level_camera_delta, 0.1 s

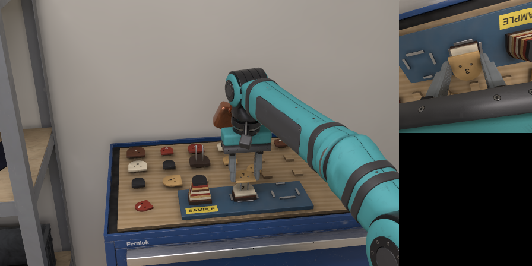R 103 619 1034, 0 100 0, -99 0 -13, 48. Base. Camera 705, 0 44 90, 100 1 0

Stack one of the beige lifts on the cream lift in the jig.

R501521500500500500490 B500500500
